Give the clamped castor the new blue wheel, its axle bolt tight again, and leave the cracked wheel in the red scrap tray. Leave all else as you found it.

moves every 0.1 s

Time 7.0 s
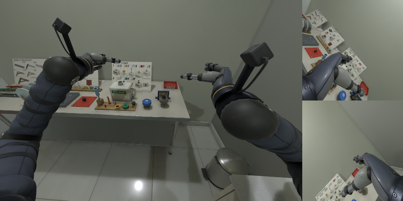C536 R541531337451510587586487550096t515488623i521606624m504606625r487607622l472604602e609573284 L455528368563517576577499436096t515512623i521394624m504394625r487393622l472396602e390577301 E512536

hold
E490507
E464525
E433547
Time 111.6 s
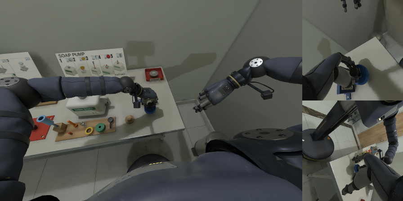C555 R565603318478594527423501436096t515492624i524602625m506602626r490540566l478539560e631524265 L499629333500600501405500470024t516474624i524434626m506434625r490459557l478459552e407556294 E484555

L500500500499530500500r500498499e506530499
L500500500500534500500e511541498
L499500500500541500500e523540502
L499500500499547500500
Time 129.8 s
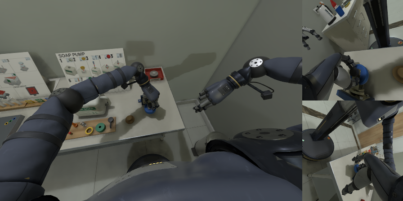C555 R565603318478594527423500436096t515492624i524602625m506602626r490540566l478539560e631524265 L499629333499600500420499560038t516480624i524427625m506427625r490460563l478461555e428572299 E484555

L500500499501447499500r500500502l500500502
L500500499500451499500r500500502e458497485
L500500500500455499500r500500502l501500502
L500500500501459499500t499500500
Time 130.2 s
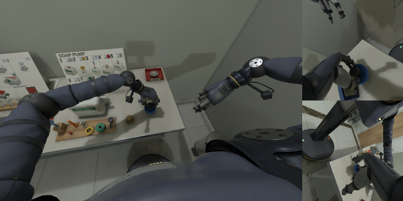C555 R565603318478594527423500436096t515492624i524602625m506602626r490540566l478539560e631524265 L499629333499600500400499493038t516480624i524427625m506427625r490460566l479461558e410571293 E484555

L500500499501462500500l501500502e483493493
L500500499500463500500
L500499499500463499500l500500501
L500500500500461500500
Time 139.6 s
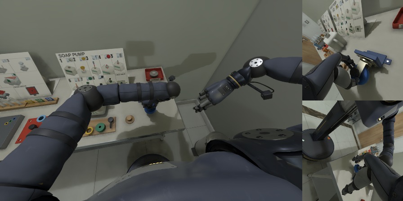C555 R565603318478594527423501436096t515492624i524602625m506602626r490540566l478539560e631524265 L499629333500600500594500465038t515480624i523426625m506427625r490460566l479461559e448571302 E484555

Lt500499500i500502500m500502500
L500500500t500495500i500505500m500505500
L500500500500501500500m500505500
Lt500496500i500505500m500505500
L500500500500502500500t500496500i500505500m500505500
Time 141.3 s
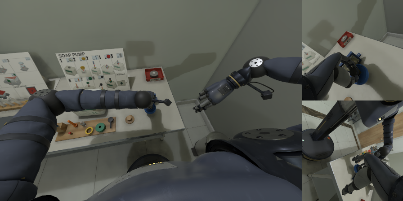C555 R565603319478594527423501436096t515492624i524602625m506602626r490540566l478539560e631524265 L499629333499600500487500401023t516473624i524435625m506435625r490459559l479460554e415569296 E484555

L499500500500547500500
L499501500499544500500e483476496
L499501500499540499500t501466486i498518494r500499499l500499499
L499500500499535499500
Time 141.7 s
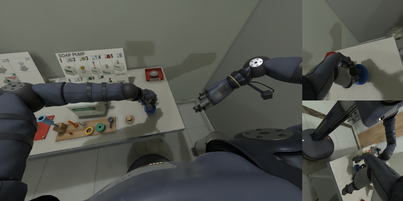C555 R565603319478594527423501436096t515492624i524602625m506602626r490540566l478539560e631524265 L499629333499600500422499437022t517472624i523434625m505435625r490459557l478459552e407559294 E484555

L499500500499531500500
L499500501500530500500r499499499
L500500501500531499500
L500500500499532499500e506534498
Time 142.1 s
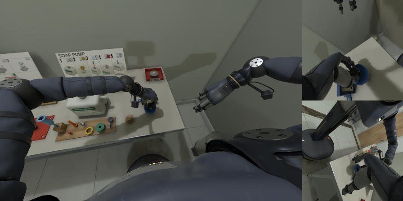C555 R565603319478594527423501436096t515492624i524602625m506602626r490540566l478539560e631524265 L499629333500600501402500479022t517472624i523434625m505435625r490458556l478459551e408558295 E484555

L500500500499534500500e513540499
L500500500499536500500t500467487m501516493
L500500500500537500500t498474491i499514495m501513495r500499499
L500500500500534500500t499472489i499516495m501514494
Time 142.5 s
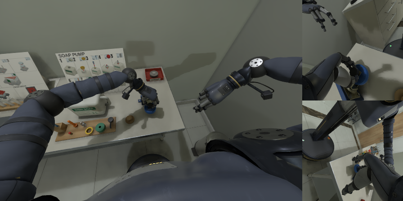C555 R565603318478594527423501436096t515492624i524602625m506602626r490540566l478539560e631524265 L499629333500600500405500531023t517473624i523434625m506435625r489457556l478459551e415571296 E484555

L500500500500530500500t499468487i498517494m500516493r500499500
L500500499500528500500t498466486i498518494m500517493
L500500499500528501500
L499500499500529501500m500516493e530494508
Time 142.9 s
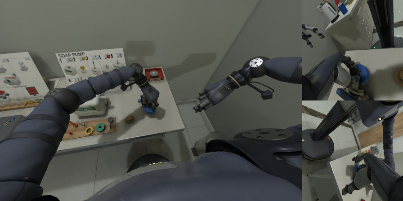C555 R565603318478594527423501436096t515492624i524602625m506602626r490540566l478539560e631524265 L499629333501600500423500563022t520472624i524435625m506436625r490457556l478458551e427571299 E484555

L499500499500529500500t495466486
L498500499500529501500
L497500498500529501500t488466485i497519493m500513493
L497500498500529501500
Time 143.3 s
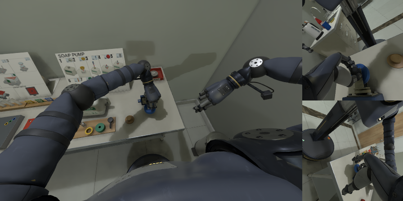C555 R565603318478594527423500436096t515492624i524602625m506602626r490540566l478539560e631524265 L500630333501600500460500591019t528471624i524434626m505440625r490457556l478458551e440570301 E484555

L496499498500526501500t483467485i497520493m500511494
L496499499500516501500
Lt480468486
hold
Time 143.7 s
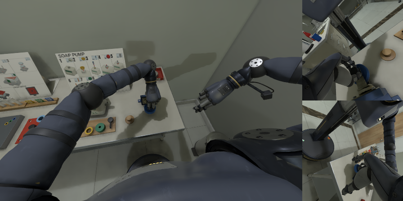C555 R565603318478594527423500436096t515492624i524602625m506602626r490540566l478539560e631524265 L500630333500600500481500598017t529469623i525434625m504440624r490457556l478458551e447569302 E484555

hold
L497499499500499500500t486479492i498513496m501508496
L497499499500498500500t496495499i499503499m501502499e496496501
L497498499500497501500t500501500i500499500m500499500
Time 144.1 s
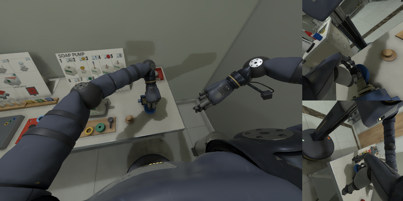C555 R565603318478594527423500436096t515492624i524602625m506602626r490540566l478539560e631524265 L500630333500600499479501598019t529470623i525434625m504439625r490457556l478458551e446568302 E484555

L497496500501497501500t500502500i500497500m500498500
L498488500501498500500t500503500i500496500m500497500
L498478500t498505500i500495500m500495500r500501501l500500501
L498470498501498499500t493513501i500488500m501484500r500502503l500501504
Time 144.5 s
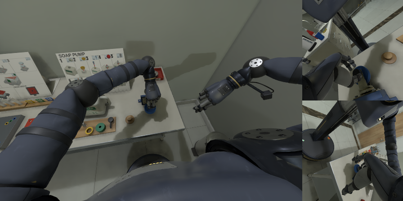C555 R565603319478594527423501436096t515492624i524602625m506602626r490540566l478539560e631524265 L499623333500600500476500597029t528475623i525429625m504433625r490457557l478459552e444566303 E484555

L498467496502496499500t490520501i500481500m502477500r501504505l500501503
L496470491504491497500t490519501i499484500m502481500r500502506l501502505
L493474486506487494500t493512500l501500503e454490495
L490479483507485493500m501496500l500500503e450493491
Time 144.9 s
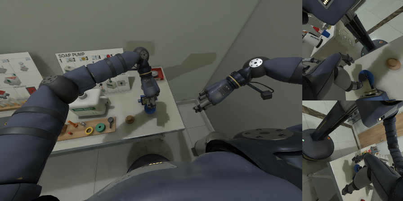C555 R565603318478594527423500436096t515492624i524602625m506602626r490540566l478539560e631524265 L497610328505600508462494592068t517494624i524411626m506412625r490460563l478460557e430561302 E484555

L490484483507484493500t498502500r500500502l500500502e453496488
L492487483507484493500t498501500r500500502
L493488483507485493500r500500502
L492488483507486493500r500500502l501500501
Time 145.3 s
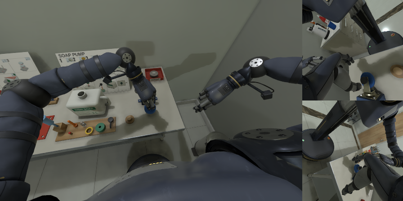C555 R565603318478594527423500436096t515492624i524602625m506602626r490540566l478539560e631524265 L494604322512597522441489580070t515496624i524411626m506411625r490460565l478460558e411559296 E484555

L492490484506486493500
L494491487505489495500
L496494491504492496500l500501501
L498497495
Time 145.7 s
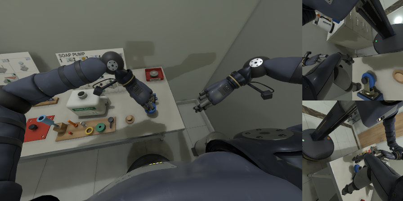C555 R565603319478594527423501436096t515492624i524602625m506602626r490540566l478539560e631524265 L492601317515594531429488569070t515496624i524411626m506411625r490460566l479461560e400559290 E484555

hold
hold
L500500500
hold
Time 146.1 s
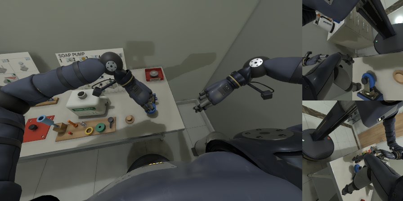C555 R565603318478594527423501436096t515492624i524602625m506602626r490540566l478539560e631524265 L492601317515594531429489569070t515496624i524411626m506411625r490460566l478461560e399559289 E484555

hold
hold
hold
hold
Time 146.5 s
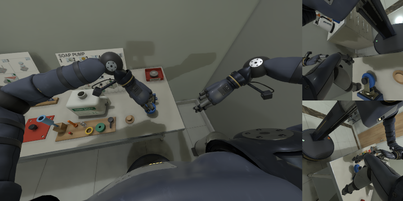C555 R565603318478594527423501436096t515492624i524602625m506602626r490540566l478539560e631524265 L492601317515594531429489569070t515496624i524411626m506411625r490460566l478461560e399559289 E484555

hold
hold
hold
hold
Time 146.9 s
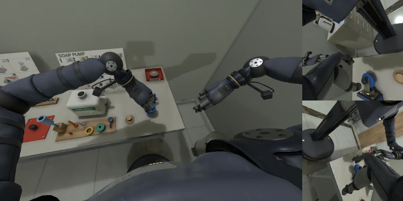C555 R565603318478594527423501436096t515492624i524602625m506602626r490540566l478539560e631524265 L492601317515594531429489569070t515496624i524411626m506411625r490460566l478461560e399559289 E484555

done
